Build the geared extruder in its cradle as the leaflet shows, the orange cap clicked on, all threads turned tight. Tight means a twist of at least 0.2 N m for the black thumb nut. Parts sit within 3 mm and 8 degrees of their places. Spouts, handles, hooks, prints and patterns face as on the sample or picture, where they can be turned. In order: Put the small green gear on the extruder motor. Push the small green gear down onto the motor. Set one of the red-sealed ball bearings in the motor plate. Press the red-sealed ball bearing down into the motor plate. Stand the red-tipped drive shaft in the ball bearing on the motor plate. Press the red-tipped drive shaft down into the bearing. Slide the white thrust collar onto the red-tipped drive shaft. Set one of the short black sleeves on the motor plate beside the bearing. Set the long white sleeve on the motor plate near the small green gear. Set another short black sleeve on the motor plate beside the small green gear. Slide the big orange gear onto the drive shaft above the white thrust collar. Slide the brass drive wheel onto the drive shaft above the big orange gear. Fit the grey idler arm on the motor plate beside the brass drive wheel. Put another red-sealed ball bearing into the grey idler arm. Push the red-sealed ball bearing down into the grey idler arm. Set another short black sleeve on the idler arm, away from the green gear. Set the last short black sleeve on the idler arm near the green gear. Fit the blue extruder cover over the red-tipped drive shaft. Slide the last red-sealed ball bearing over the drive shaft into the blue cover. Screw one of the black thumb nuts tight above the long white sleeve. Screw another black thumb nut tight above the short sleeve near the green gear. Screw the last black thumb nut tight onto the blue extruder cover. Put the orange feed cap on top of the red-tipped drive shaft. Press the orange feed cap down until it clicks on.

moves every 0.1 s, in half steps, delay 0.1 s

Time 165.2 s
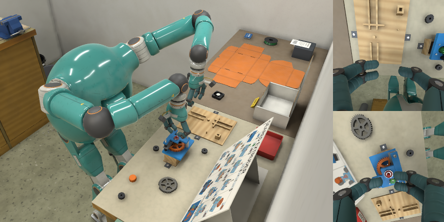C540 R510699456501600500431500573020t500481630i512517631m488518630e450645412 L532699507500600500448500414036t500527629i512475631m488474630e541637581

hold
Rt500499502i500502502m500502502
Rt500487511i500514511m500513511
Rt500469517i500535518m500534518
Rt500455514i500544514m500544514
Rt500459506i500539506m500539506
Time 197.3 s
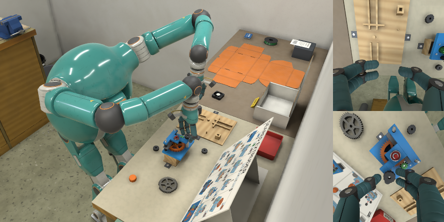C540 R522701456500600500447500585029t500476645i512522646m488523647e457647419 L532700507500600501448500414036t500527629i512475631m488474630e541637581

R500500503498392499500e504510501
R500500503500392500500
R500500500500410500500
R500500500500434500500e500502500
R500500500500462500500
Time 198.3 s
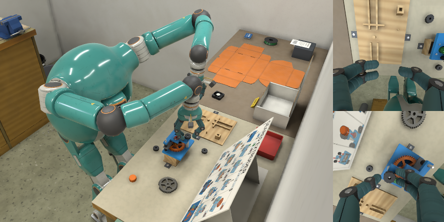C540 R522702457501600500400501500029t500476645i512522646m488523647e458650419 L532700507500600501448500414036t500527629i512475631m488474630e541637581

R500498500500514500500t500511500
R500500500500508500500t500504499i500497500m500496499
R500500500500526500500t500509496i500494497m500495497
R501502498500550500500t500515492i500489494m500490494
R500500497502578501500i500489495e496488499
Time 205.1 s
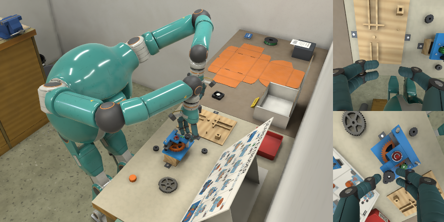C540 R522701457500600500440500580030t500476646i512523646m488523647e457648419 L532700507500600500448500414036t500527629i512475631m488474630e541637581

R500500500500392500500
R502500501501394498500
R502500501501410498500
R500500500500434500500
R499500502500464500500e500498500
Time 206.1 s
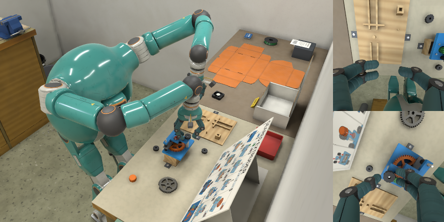C540 R522701457500600500400500503029t500477645i512522646m488523647e458650419 L532699507500600500448500414036t500527629i512475631m488474630e541637581

Rt500507500i500495500m500494500
R500498500500508500500t500506498i500495499m500495499
R500500500500526500500t500512494i500491496m500491496
R501500498500550500500t500520490i500485493m500485493
R501500498500576500500e499492502
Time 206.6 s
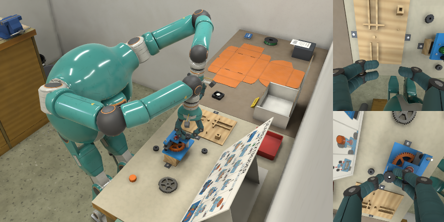C540 R522702457501600500404501527016t500483645i512516646m488517646e458650419 L532700507500600501448500414036t500527629i512475631m488474630e541637581

R500498500500596500500t500520491i500484494m500484494
R498498499500606500500e496482502
R498498499500608500500
R500498500500606500500
R498498499500606500500
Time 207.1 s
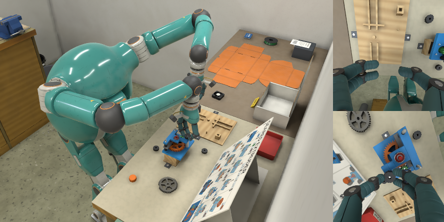C540 R522702456501600500466501594015t500484645i512516646m488516646e457647419 L532700507500600501448500414036t500527629i512475631m488474630e541636581

R500498500500606500500e494484501
R500498500500608500500
R499498502500608500500
R499498502500608500500e498484503
R500498500500608500500
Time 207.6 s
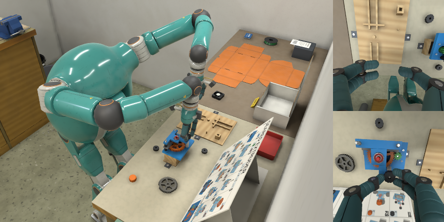C540 R522702457500600500560500580015t500484645i512516646m488516646e456643420 L532700507500600500448500414036t500527629i512475631m488474630e541637581

R500498500500608500500
R500498500500608500500e495482504
R500498500500606500500
R502498501500608500500
R500500503500608500500e498482506
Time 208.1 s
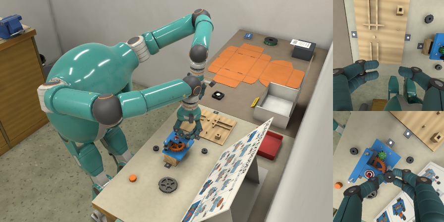C540 R521702457501600500600499492015t500484645i512516646m488516646e456640421 L532700507500600500448500414036t500527629i512475631m488474630e541636581

R500498503500608500500
R502498501500606500500
R503498500500608500500e497480510
R503498500500608500500
R500498500500608500500
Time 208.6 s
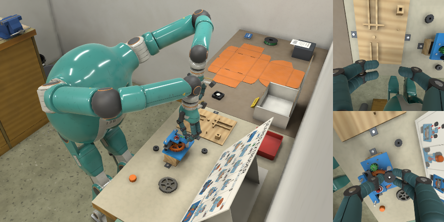C540 R522702457501600500547500412015t500484645i512516646m488516646e455635423 L532700507500600501448500414036t500527629i512475631m488474630e541638581

R500498500500608500500e499478512
R503500500500606500500
R503500500500602500500
R503500500500588500500e500484513
R500498500499568502500
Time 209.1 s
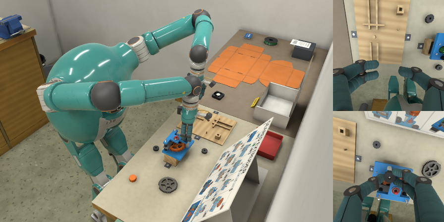C540 R522702457501600500457500410015t500484645i512516646m488516646e455630426 L532700507500600501448500414036t500527629i512475631m488474630e541637581

R500498500500536500500
R501500498500512500500
hold
hold
Rt500515494i500489496m500488496
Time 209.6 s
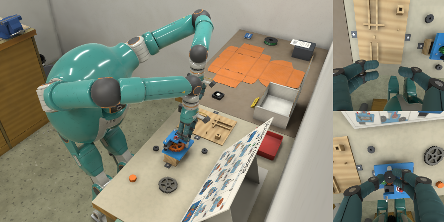C540 R522701457501600499444500417016t500483645i512516646m488517646e455629427 L532700507500600500448500414036t500527629i512475631m488474630e541637581

R500498500t500505498i500496499m500496499
Rt500499500i500501500m500501500
Rt500498500i500502500m500502500
Rt500497500i500503500m500503500
Rt500496500i500504500m500504500
Rt500496500i500505500m500504500
hold
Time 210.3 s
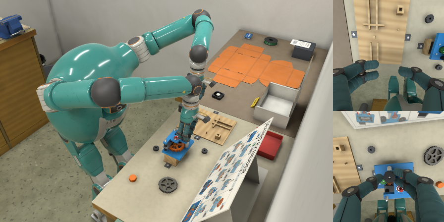C540 R522701457501600499443500418024t500479645i512520646m488521647e455629427 L532700507500600500448500414036t500527629i512475631m488474630e541637581

Rt500498500
hold
R500502500500496500500
R500500500500478500500
R500500500500454500500
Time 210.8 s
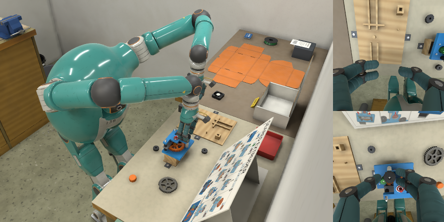C540 R522701457501600499449500414030t500476645i512523646m488523647e455629427 L532700507500600500448500414036t500527629i512475631m488474630e541637581

R500500500500426500500e499510492
R497500500500406500500
R497498500500400500500
R498502499500398500500e501518488
R498500499500396500500
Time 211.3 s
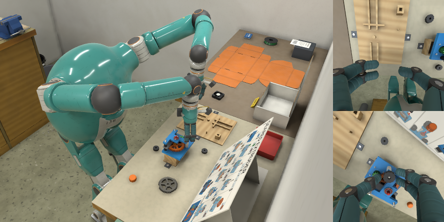C540 R522701457501600499529499404030t500476645i512523646m488523647e455634424 L532700507500600500448500414036t500527629i512475631m488474630e541636581

R500500500500400500500
R500500500500416500500e499514492
R500500500500436500500
R498504499500450500500
R498506499500462500500
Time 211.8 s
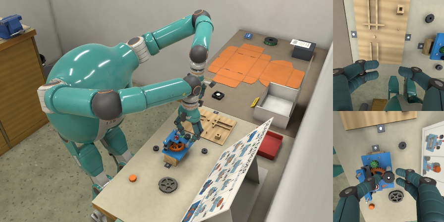C540 R522702457501600499584499447030t500476645i512523646m488523647e456637422 L532699507500600500448500414036t500527629i512475631m488474630e541637581

R498506499500478500500
hold
hold
hold
R500500500500500503500t500504500i500496500m500495500
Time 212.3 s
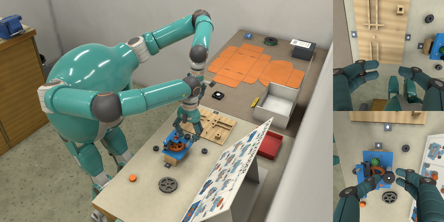C540 R521702457501600500589499455030t500476645i512523646m488523647e456638421 L532700507500600500448500414036t500527629i512475631m488474630e541637581

R498500499502500504500t500511500i500488500m500488500
Rt500504500i500497500m500497500
Rt500509497i500493498m500492497
Rt500520490i500485493m500485493
R500500500500504500500t500530482i500475488m500476488
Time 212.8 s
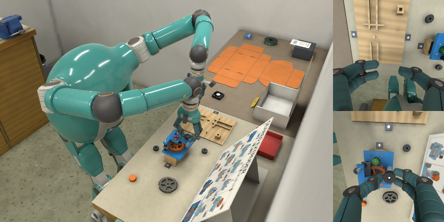C540 R521703457499600500589501455017t500483645i512517646m488516646e456639421 L532700507500600501448500414036t500527629i512475631m488474630e541637581

R500500500500528500500t500530483m500476489e499490504
R500498500497552500500t500530483i500475489m500476489
R500498500497564500500
R501498498500562500500i500476489
R501498498500540500500
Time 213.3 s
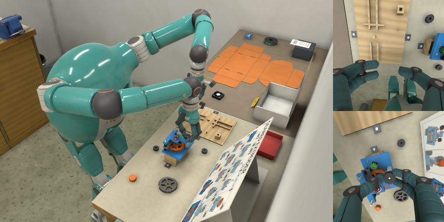C540 R521702457500600500563500422015t500484644i512515645m488517646e456637422 L532700507500600500448500414036t500527629i512475631m488474630e541636581

Ri500478490m500473487
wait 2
Rt500516493i500489496m500485495
R495500496t500501500i500499500m500499500
Rt500499500i500501500m500502500
Rt500498500i500502499m500503500
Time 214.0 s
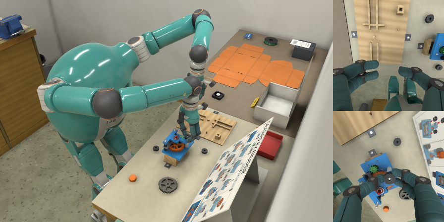C540 R522702457500600500558500418018t500482645i512516646m488519647e456636423 L532700507500600500448500414036t500527629i512475631m488474630e541636581

Rt500497500i500503499m500504500
hold
hold
hold
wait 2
R500500500502486501500
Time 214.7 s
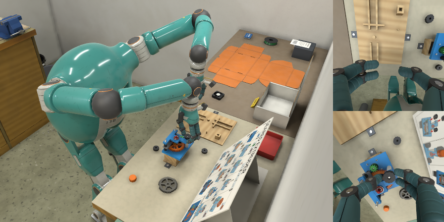C540 R521702457500600500558500418025t500479645i512519646m488522647e456636422 L532700507500600500448500414036t500527629i512475631m488474630e541636581

R501500498502460501500e502502501
R501502498500440500500
R500500500501434498500i500501500m500501500
R499500502501450498500t500499500i500502501
R500500500500476500500t500498501i500503501
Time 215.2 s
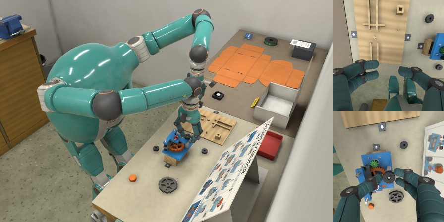C540 R521703457499600500586501450025t500479645i512519646m488523647e456638421 L532700507500600500448500414036t500527629i512475631m488474630e541636581

hold
Rt500498500i500502500
Rt500498500
Rt500496500i500503500m500502500
Rt500495500
hold
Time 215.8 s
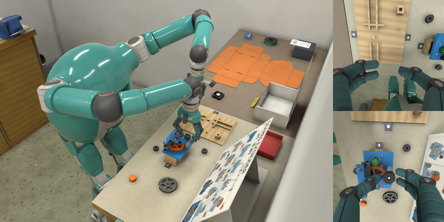C540 R521703457499600500589501455031t500476645i512523646m488524647e456639422 L532700507500600500448500414036t500527629i512475631m488474630e541636581

Rt500497500
Rt500498501
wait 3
R498500499t500504500i500496500m500495499
R498498499500498497500t500512500i500488500m500487500
Rt500513500
Rt500507500i500496500m500496500
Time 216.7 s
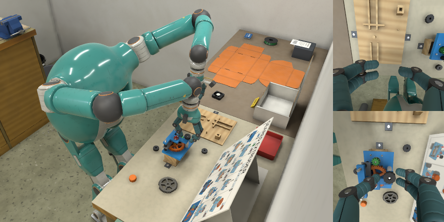C540 R521702457500600500590500455023t500479646i512519647m488518647e456638421 L532700507500600500448500414036t500527629i512475631m488474630e541636581

Rt500507496i500495497m500495497
R498502499500504500500t500517491i500486494m500487494
R500500500500528500500t500524487i500480491m500481491
R500498500500552500500t500522489i500482492m500483492e499488504
R500498500500564500500i500482492 Le502506501
